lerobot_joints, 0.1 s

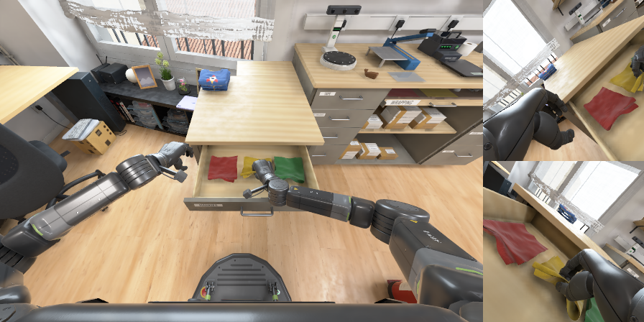R joints 47 32 -84 95 -19 -50 87, 525 -65 699, 42 11 -90, 87 23 43, 0, tips 15 38 125, 21 54 125, 4 52 126, -13 46 122, -27 49 109. L joints 31 56 -44 123 21 -54 47, 485 208 836, 30 -8 -95, -92 24 -31, 36, tips 15 -21 124, 21 -72 126, 4 -72 125, -13 -72 122, -28 -75 109. Torso joints 257. Base. Head 0 49. Camera 105 1 1338, 60 0 -80, 0 -100 0
{"right_j1.pos": 46.9, "right_j2.pos": 32.5, "right_j3.pos": -84.2, "right_j4.pos": 95.1, "right_j5.pos": -18.9, "right_j6.pos": -49.5, "right_j7.pos": 87.3, "right_grip.pos": 0, "right_thumb_x.pos": 15.5, "right_thumb_y.pos": 38.4, "right_thumb_z.pos": 124.5, "right_index_x.pos": 20.7, "right_index_y.pos": 54.1, "right_index_z.pos": 125.5, "right_middle_x.pos": 4.4, "right_middle_y.pos": 51.5, "right_middle_z.pos": 125.9, "right_ring_x.pos": -12.9, "right_ring_y.pos": 46.5, "right_ring_z.pos": 122.0, "right_little_x.pos": -27.2, "right_little_y.pos": 48.7, "right_little_z.pos": 109.1, "left_j1.pos": 30.5, "left_j2.pos": 55.9, "left_j3.pos": -43.6, "left_j4.pos": 122.8, "left_j5.pos": 21.0, "left_j6.pos": -53.8, "left_j7.pos": 46.8, "left_grip.pos": 37, "left_thumb_x.pos": 15.3, "left_thumb_y.pos": -21.4, "left_thumb_z.pos": 124.5, "left_index_x.pos": 21.0, "left_index_y.pos": -72.3, "left_index_z.pos": 125.5, "left_middle_x.pos": 4.1, "left_middle_y.pos": -72.2, "left_middle_z.pos": 125.3, "left_ring_x.pos": -12.9, "left_ring_y.pos": -72.5, "left_ring_z.pos": 121.9, "left_little_x.pos": -27.8, "left_little_y.pos": -74.8, "left_little_z.pos": 109.1, "t1.pos": 256.5, "forward.pos": 0.0, "left.pos": 0.0, "turn_left.pos": 0.0, "pan.pos": 0.0, "tilt.pos": 48.7}

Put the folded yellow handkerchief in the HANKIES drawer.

{"right_j1.pos": 46.0, "right_j2.pos": 31.6, "right_j3.pos": -84.0, "right_j4.pos": 93.5, "right_j5.pos": -20.3, "right_j6.pos": -49.2, "right_j7.pos": 87.9, "right_grip.pos": 0, "right_thumb_x.pos": 16.8, "right_thumb_y.pos": 56.6, "right_thumb_z.pos": 117.6, "right_index_x.pos": 19.9, "right_index_y.pos": 44.0, "right_index_z.pos": 121.4, "right_middle_x.pos": 4.6, "right_middle_y.pos": 45.8, "right_middle_z.pos": 122.6, "right_ring_x.pos": -12.9, "right_ring_y.pos": 48.5, "right_ring_z.pos": 122.0, "right_little_x.pos": -27.7, "right_little_y.pos": 50.1, "right_little_z.pos": 109.1, "left_j1.pos": 30.5, "left_j2.pos": 55.9, "left_j3.pos": -43.6, "left_j4.pos": 122.8, "left_j5.pos": 21.0, "left_j6.pos": -53.8, "left_j7.pos": 46.8, "left_grip.pos": 37, "left_thumb_x.pos": 15.4, "left_thumb_y.pos": -21.4, "left_thumb_z.pos": 124.5, "left_index_x.pos": 21.0, "left_index_y.pos": -72.3, "left_index_z.pos": 125.5, "left_middle_x.pos": 4.2, "left_middle_y.pos": -72.2, "left_middle_z.pos": 125.3, "left_ring_x.pos": -12.8, "left_ring_y.pos": -71.7, "left_ring_z.pos": 121.9, "left_little_x.pos": -27.7, "left_little_y.pos": -74.2, "left_little_z.pos": 109.1, "t1.pos": 256.5, "forward.pos": 0.0, "left.pos": 0.0, "turn_left.pos": 0.0, "pan.pos": 0.1, "tilt.pos": 48.7}
